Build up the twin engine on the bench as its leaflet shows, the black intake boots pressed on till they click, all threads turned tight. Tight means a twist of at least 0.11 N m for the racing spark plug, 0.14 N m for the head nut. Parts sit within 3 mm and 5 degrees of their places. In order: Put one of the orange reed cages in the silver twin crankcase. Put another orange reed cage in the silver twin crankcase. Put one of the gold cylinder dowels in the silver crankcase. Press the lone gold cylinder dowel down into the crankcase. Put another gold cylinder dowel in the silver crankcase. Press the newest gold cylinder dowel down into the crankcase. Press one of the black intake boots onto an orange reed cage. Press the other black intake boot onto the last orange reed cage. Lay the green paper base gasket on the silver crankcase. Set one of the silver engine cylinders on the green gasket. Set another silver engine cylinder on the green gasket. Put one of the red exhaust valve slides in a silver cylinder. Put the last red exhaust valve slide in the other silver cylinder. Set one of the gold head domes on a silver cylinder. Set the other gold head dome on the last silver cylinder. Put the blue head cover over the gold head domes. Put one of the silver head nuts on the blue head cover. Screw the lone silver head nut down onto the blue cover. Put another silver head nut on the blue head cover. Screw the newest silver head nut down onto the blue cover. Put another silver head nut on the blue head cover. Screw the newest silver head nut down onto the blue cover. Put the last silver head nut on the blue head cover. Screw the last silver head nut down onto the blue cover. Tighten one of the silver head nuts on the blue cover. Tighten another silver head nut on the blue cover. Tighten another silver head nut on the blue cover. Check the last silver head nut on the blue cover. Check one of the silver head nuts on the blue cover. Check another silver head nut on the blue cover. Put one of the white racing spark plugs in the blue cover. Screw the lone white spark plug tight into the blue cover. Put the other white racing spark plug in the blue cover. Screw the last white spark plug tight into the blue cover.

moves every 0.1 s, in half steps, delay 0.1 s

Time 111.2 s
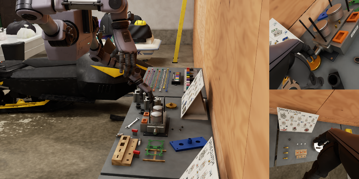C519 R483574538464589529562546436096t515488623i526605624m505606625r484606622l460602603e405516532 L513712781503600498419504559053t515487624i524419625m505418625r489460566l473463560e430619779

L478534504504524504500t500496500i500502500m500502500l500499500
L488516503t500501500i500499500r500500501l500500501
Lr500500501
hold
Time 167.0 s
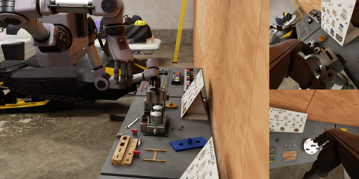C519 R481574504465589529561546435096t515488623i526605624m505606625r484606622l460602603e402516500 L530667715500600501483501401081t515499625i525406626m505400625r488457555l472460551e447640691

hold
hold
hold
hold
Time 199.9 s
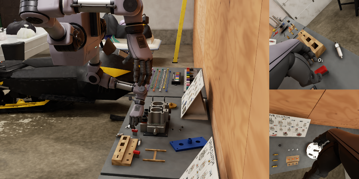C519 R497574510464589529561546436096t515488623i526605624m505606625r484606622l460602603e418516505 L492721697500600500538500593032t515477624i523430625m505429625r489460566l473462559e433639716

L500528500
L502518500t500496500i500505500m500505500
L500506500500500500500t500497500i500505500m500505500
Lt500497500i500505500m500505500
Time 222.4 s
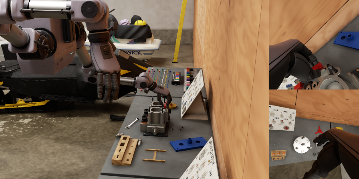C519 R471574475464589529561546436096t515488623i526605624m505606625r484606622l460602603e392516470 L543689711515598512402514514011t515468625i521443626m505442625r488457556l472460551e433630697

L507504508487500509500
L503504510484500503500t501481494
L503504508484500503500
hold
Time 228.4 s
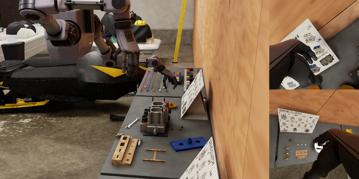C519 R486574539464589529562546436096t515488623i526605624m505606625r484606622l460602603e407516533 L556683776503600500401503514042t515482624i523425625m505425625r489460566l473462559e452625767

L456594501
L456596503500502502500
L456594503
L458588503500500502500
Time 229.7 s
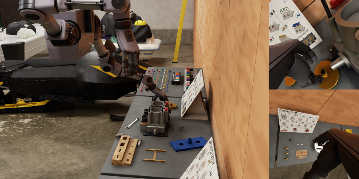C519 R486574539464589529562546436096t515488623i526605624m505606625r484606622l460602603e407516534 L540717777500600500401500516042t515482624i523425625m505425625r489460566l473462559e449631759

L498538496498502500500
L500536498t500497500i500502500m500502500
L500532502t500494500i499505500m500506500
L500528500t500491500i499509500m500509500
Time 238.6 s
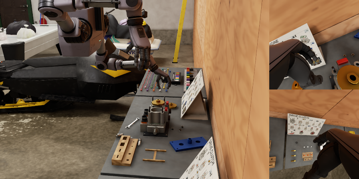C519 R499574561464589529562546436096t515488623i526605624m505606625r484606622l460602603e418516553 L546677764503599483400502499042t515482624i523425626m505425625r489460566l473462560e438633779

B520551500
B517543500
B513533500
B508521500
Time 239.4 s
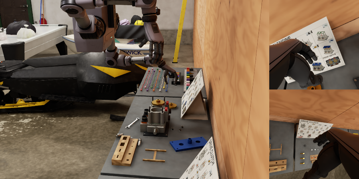C519 R512574583464589529562546436096t515488623i526605624m505606625r484606622l460602603e434516578 L560676786502599483400502499042t515482624i523425626m505425625r489460566l473462560e453633805

hold
hold
L503520512502498500500
L506542528504494502500
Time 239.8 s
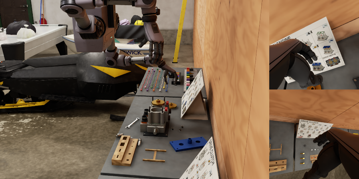C519 R512574583464589529562546436096t515488623i526605624m505606625r484606622l460602603e433516578 L560677786503599483400502499042t515482624i523425626m505425625r489460566l473462560e453633804

L507568544508492501500
L512584553510490501500
L512594557512488503500
L513594561512486503500
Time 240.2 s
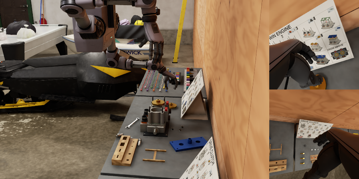C519 R512574584464589529562546436096t515488623i526605624m505606625r484606622l460602603e433516578 L562692797502599489400501493042t515482624i523425626m505425625r489460566l473462560e455634802

L513594559512488501500
L513592559512488501500
L512576547510490501500
L507556536508492501500
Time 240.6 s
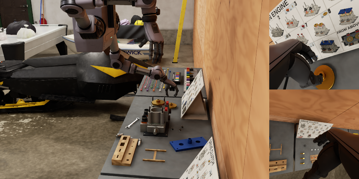C519 R512574583464589529562546436096t515488623i526605624m505606625r484606622l460602603e433516578 L564712809500600497401500484042t515482624i523425626m505425625r489460566l473462560e463637796

L504530520
hold
L502500502
hold
L500500500
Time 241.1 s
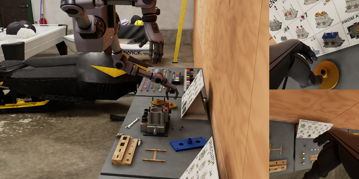C519 R512574584464589529562546436096t515488623i526605624m505606625r484606622l460602603e433516578 L565717813500600500402500481042t515482624i523425626m505425625r489460566l473462560e468637794

hold
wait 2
L500516498
L498532496
L498538496
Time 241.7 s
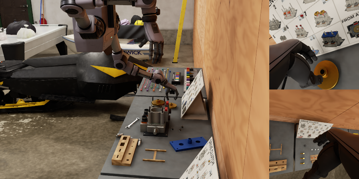C519 R512574584464589529562546436096t515488623i526605624m505606625r484606622l460602603e433516578 L565719813500600500402500481042t515482624i523425626m505425625r489460566l473462560e469637793

L498536498t500498500i500502500m500502500
L500534500t500494500i499506500m500506500
L500530500t500491500i499509500m500509500
L500516500t500489500i499510500m500510500
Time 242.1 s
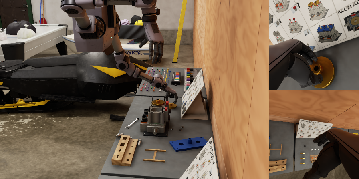C519 R512574583464589529562546436096t515488623i526605624m505606625r484606622l460602603e433516578 L564728812500600500402500481032t515477624i523430626m505430626r489460566l473462560e474637789

Lt500490500i499506500m500506500
Lt500502500i499506500m500506500
Lt501494498i500504498m500503498l500500499
Lt502481493i499510496m500509495r500500497l500500497
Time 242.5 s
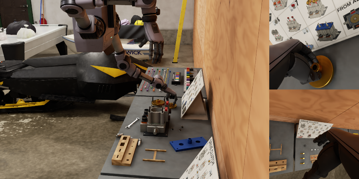C519 R512574583464589529562546436096t515488623i526605624m505606625r484606622l460602603e433516578 L564728812500600500402500481023t515474625i522436626m505436626r489460566l473462560e475637789

Lt503467487i499514494m500513493
Lt504467486i499515494m500515493r500500497
Li499516494r500500497l500500498
Lt504468487m500516493l500500498
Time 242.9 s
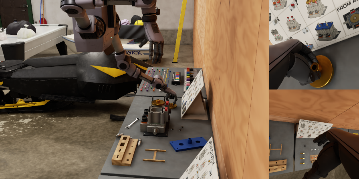C519 R512574583464589529562546436096t515488623i526605624m505606625r484606622l460602603e433516578 L564729812500600500402500481018t515470623i522437625m505437625r489460563l473462557e475637789

Lr500500497l500500498
L502486502r500500497l500500498
L502462502
L500434502r500499497l500499498
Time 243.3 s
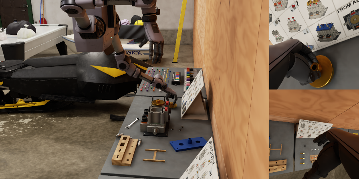C519 R512574583464589529562546436096t515488623i526605624m505606625r484606622l460602603e433516578 L564727812500600500402500481018t515470624i522437625m505437625r489460559l473462554e474637789

L498412502
L500396500500502500500
L502380502500504500500r500499499l500499498
L502374502500504500500
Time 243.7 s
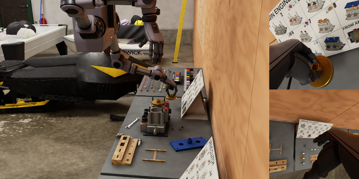C519 R512574583464589529562546436096t515488623i526605624m505606625r484606622l460602603e433516578 L564707812500600500402500482018t515470624i522437625m505437625r488459557l473461553e464636797

L500370502500504500500
L500378500
L502396500498504502500
L502430500
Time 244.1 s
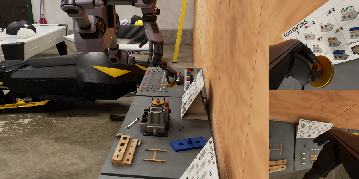C519 R512574584464589529562546436096t515488623i526605624m505606625r484606622l460602603e433516578 L564681813501600500401501484018t515470624i522437625m505437625r488458556l472461551e458629811

L502466500
L500492500500500500500
hold
hold
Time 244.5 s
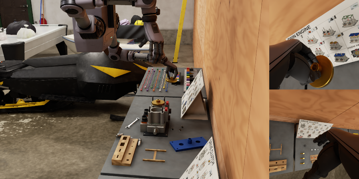C519 R512574583464589529562546436096t515488623i526605624m505606625r484606622l460602603e433516578 L564675812500600500401500485018t515470624i522437625m505437625r488458556l472461551e459625817

L500500500
B500499500
L500498500 B499493500
B498483500
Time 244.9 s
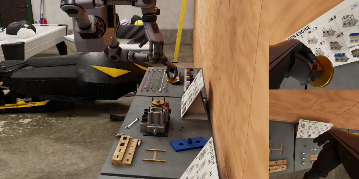C519 R512574583464589529562546436096t515488623i526605624m505606625r484606622l460602603e433516578 L564675812500600500401500485018t515470624i522437625m505437625r488458556l472461551e459625817

B496471500
B494460500
B493449500
B492442499
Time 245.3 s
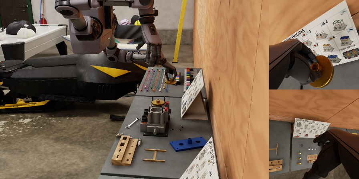C519 R508574570464589529562546436096t515488623i526605624m505606625r484606622l460602603e430516568 L560675799500600500401500485018t515470624i522437625m505437625r488458556l472461551e455625806

B492437499
B491434500
B491435500
B491436500
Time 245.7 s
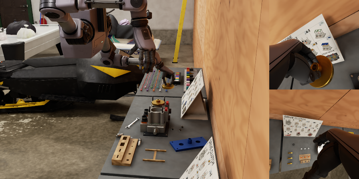C519 R500574544464589529561546436096t515488623i526605624m505606625r484606622l460602603e423516542 L553675773500600500401500486018t515470624i522437625m505437625r488458556l472461551e448625781

B492440500
B493447500
B494456499
B495466499
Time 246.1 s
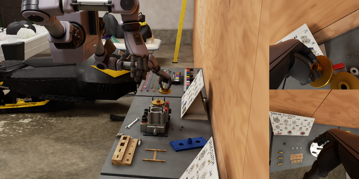C519 R493574520464589529561546436096t515488623i526605624m505606625r484606622l460602603e415516517 L545675749500600500401500486018t515470624i522437625m505437625r488458556l472461551e440625756

B497477500
B499489500
hold
hold
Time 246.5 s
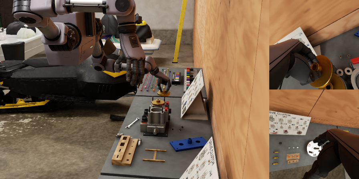C519 R491574512464589529561546436096t515488623i526605624m505606625r484606622l460602603e412516507 L543675740500600500401500486018t515470624i522437625m505437625r488458556l472461551e437625745

hold
hold
hold
L488504479
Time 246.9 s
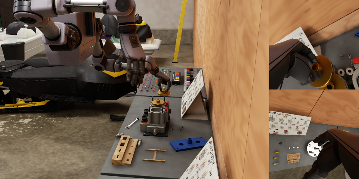C519 R491574512464589529561546436096t515488623i526605624m505606625r484606622l460602603e412516507 L543675741500600500401500486018t515470624i522437625m505437625r488458556l472461551e438625746

L477512456500502500500
L462522429500504500500
L455528415500504500500
L451532409498504500500
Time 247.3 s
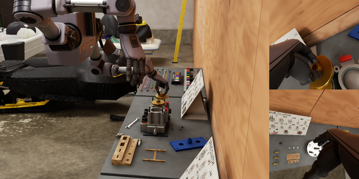C519 R491574512464589529561546436096t515488623i526605624m505606625r484606622l460602603e412516507 L538678730500600500401500488018t515470624i522437625m505437625r488458556l472461551e433630739

L453536415
L465540438500502500500
L483538467500502500500
L495522490
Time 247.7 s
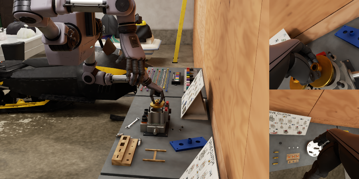C519 R491574512464589529561546436096t515488623i526605624m505606625r484606622l460602603e412516507 L529686714500600500401500489018t515470624i522437625m505437625r488458556l472461551e424638719

hold
hold
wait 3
L502498502
hold
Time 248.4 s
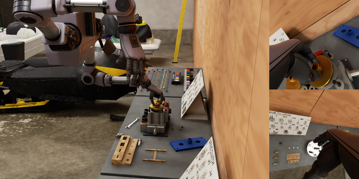C519 R491574512464589529561546436096t515488623i526605624m505606625r484606622l460602603e412516507 L529689714500600500401500490018t515470624i522437625m505437625r488458556l472461551e423639717

hold
hold
L500508500
L500516500
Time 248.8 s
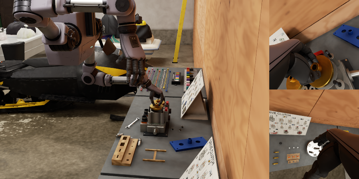C519 R491574512464589529561546436096t515488623i526605624m505606625r484606622l460602603e412516507 L529689714500600500401500490018t515470624i522437625m505437625r488458556l472461551e423639717

L498516500
L500512500
L500510502
L500508500
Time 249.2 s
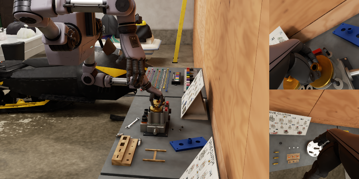C519 R491574512464589529561546436096t515488623i526605624m505606625r484606622l460602603e412516507 L529692714500600500401500490018t515470624i522437625m505437625r488458556l472461551e423639716

L500504500
L500502500
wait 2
L500504500t502483495i499508498m500509497
Lt499500500i500501500m500501500
Lt500501500i500499500m500499500
hold
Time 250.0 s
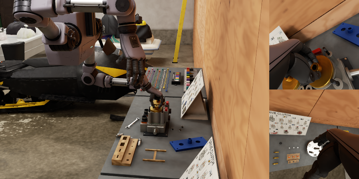C519 R491574512464589529561546436096t515488623i526605624m505606625r484606622l460602603e412516507 L529693714500600500401500490022t515473624i522436625m505436625r488458556l472461551e423639716

L498504500t500500499i500499500m500499500
Lt500501500i500499500m500499500
Lt500505500i500495500m500495500
Lt500508501i501490500m500491500r500501505l500501504
Lt501509501i501489500m500490500l501502505
Lt501508501i501491500m500492500r500501505l501502505
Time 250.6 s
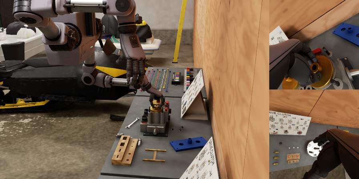C519 R491574512464589529561546436096t515488623i526605624m505606625r484606622l460602603e412516507 L529693714500600500401500490029t515475624i522431625m505431625r488458557l472461552e423639716

Li500499500m500499500r500501505l500501505
Lt500505500i500503500m500502500r500501505
hold
Lt500504501
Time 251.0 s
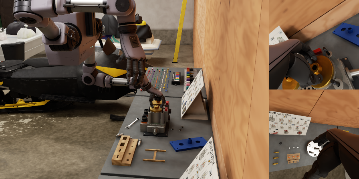C519 R491574512464589529561546436096t515488623i526605624m505606625r484606622l460602603e412516507 L529693714500600500401500490040t516480624i523425625m505426625r489460564l473463559e424639716

Lt500500501
Lt500487498i500505499m500506498r500500498l500499499
Lt501475494i499511498m500511497r500500497l500500497
Lt502473493i499511498m500511497r500500497
Lt500509502i500495502m500495502r500500502l500500502
